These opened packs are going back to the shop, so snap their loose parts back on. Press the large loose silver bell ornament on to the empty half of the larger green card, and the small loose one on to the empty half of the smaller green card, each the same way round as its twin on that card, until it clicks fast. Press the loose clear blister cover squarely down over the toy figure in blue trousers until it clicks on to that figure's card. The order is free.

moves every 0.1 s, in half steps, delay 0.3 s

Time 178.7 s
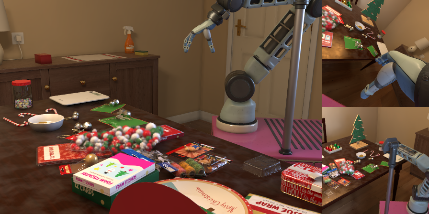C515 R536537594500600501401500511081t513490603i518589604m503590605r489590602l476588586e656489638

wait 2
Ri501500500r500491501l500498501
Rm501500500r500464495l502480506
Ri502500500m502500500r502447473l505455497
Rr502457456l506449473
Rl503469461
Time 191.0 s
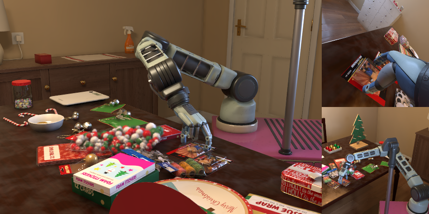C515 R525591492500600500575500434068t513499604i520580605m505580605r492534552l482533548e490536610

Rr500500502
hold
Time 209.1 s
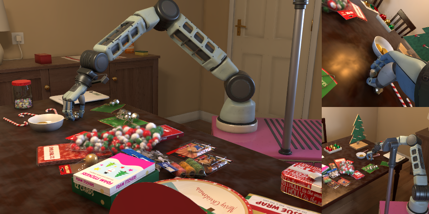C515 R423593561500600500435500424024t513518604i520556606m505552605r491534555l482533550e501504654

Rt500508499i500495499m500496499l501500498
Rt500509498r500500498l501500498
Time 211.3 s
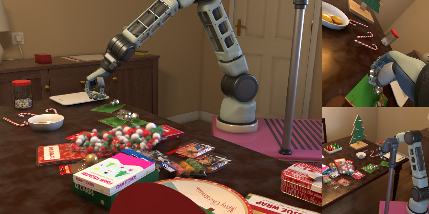C515 R436583595500600500401500513019t512521605i520553605m505552605r492536547l482535543e539478634

R503504500
hold
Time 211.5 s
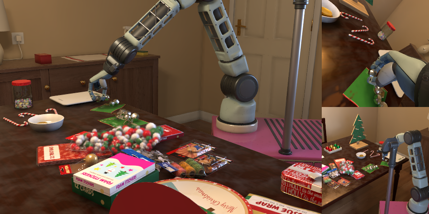C515 R437585598500600500402500520019t512521605i520553605m505552605r492536547l482535543e540478633

hold
hold
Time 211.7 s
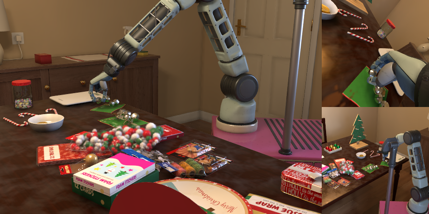C515 R437587599500600500402500522019t512521605i520553605m505552605r492536547l482535543e540478633

R503506500
R503514500500498500500
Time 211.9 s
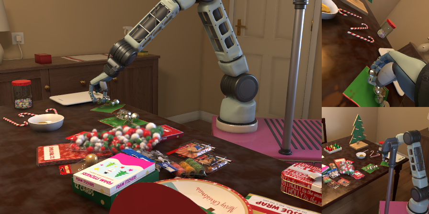C515 R437587599500600500402500522019t512521605i520553605m505552605r492536547l482535543e539478633

R503518500
R501516502
R503514500
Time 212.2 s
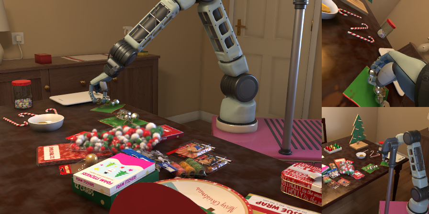C515 R437588599500600500402500522019t512521605i520553605m505552605r492536547l482535543e539479632

R502508499
R502504499
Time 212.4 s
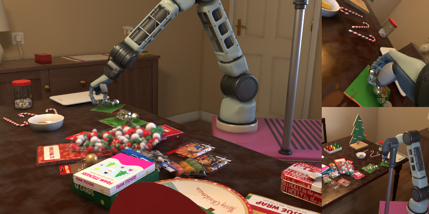C515 R438590599500600500402500521019t512521605i520553605m505552605r492536547l482535543e538479632

R501502502t501512497i499494498m500495498
R503502500t500504499i500498499m500498499
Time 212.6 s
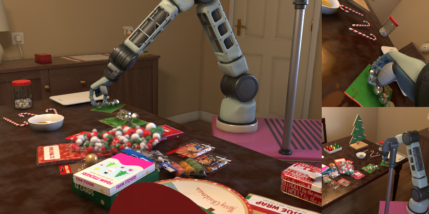C515 R438592599500600500402500521019t512521605i520553605m505552605r492536547l482535543e538480631

Rt500499500i500501500m500501500
Rt500498500i500502500m500502500
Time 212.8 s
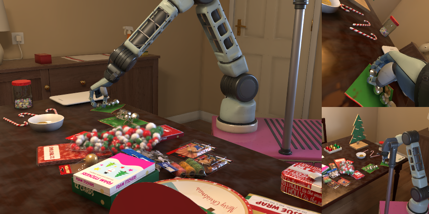C515 R437593599500600500402500521019t512521605i520553605m505552605r492536547l482535543e537480630

R501498502t500497500i500503500m500503500
Rt500496500i500504500m500504500
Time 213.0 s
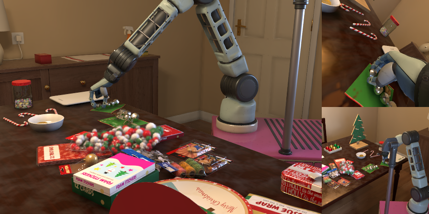C515 R437593599500600500402500521020t512521605i520554605m505552605r492536547l482535543e537480630

Rt500498500i500504500m500505500r500500501l500500501
Rt500501500r500500503l500500502
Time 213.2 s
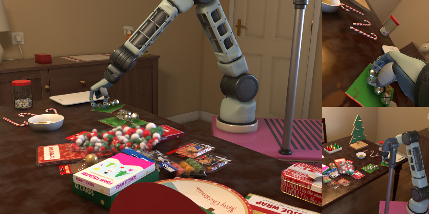C515 R438593599500600500402500521023t512519605i520555605m505553605r492536547l482535543e537480630

R502494499r500499503l500499503
R502484499m500501500r500498505l500498505
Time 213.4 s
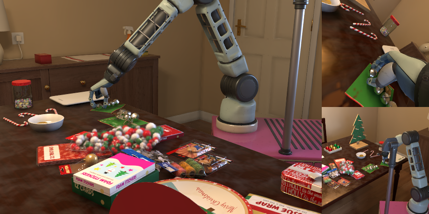C515 R437593599500600500402500521027t512517605i520557605m505556605r492536547l482535543e537480630

R503472500500496500500t500501500r500499504l500499503
R505470503501476502500l500500502
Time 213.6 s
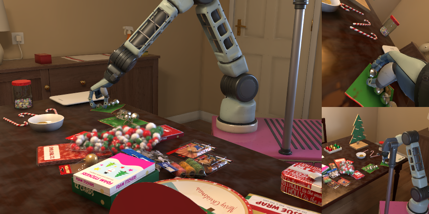C515 R437593599500600500402500521030t512517605i520559605m505559605r492536548l482535544e537480630

R508476507501456502500t500501500r500500502l501500501
R509486508500444500500r500500502l501500502
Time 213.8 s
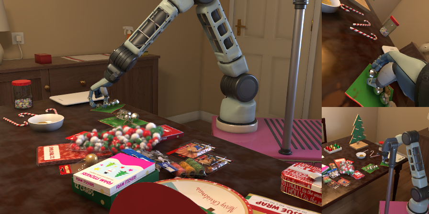C515 R437592599500600500402500521029t512518605i520560605m505559605r492535551l482534546e538480631

R510494510500440500500
R509498508498444501500l500500501e482502579
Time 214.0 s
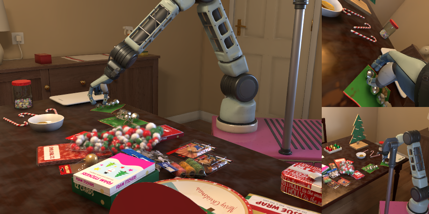C515 R438589599500600500401500513029t512518605i520560605m505559605r492534553l482533548e539478633

R508500507498450501500e477508580
R508500507500454500500e470514591
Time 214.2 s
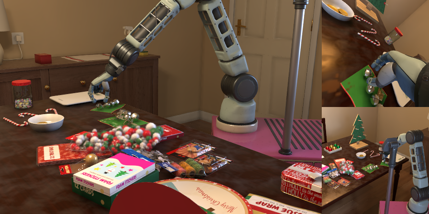C515 R439587600500600500400500493028t512519605i520560605m505559605r492534554l482533549e540477639

R508498507500456500500
R507498505498460501500
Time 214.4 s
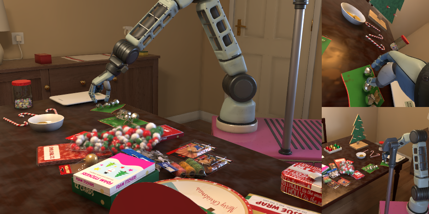C515 R439587601499600500404499471028t512519605i520560605m505559605r492534555l482533550e538477648

R505498503498468501500
R505498503498476501500
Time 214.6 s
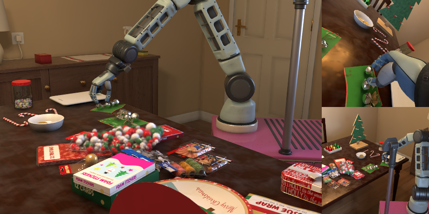C515 R440588601499600500411499455028t512519605i520560605m505559605r492534555l482533550e535479657

R504500502
R503506500500496500500
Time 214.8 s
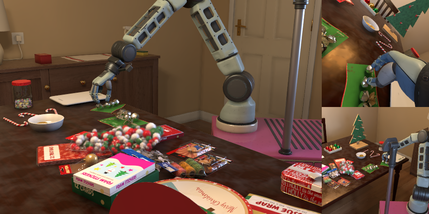C515 R441588602499600500419499442028t512519605i520560605m505559605r492534555l482533550e531482668

R502510499
R500510500
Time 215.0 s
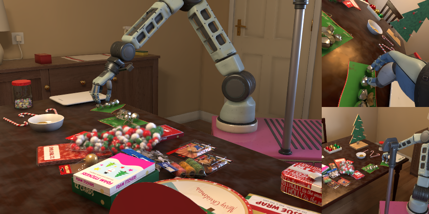C515 R441588602498600499424498435028t512519605i520560605m505559605r492534555l482533550e529484676

R501512502
R503516500t500501500
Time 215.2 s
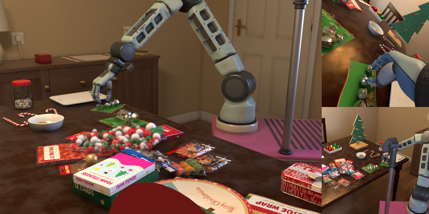C515 R441588602498600499426498433028t512519605i520560605m505559605r492534555l482533550e528485677

R503520500
R503522503t500502500
